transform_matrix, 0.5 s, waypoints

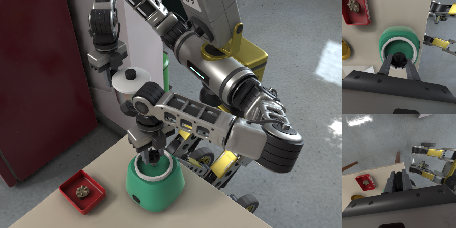R 361 -114 973, 0 0 -100, -96 -28 0, 16. L 385 172 921, 0 0 -100, -100 -4 0, 37. Base. Camera 624 630 1609, -38 -59 -72, -84 55 0
right matrix: 0.279 -0.960 0.002 0.361 -0.960 -0.279 -0.005 -0.114 0.005 -0.001 -1.000 0.973; gripper: 0.016
left matrix: 0.041 -0.999 0.002 0.385 -0.999 -0.041 0.001 0.172 -0.001 -0.002 -1.000 0.921; gripper: 0.037
base: 0.000 0.000 0.000

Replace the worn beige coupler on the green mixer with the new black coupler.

right matrix: 0.281 -0.960 0.000 0.361 -0.960 -0.281 0.002 -0.114 -0.002 0.000 -1.000 0.974; gripper: 0.000
left matrix: 0.042 -0.999 0.003 0.386 -0.999 -0.042 -0.001 0.173 0.001 -0.003 -1.000 0.918; gripper: 0.027
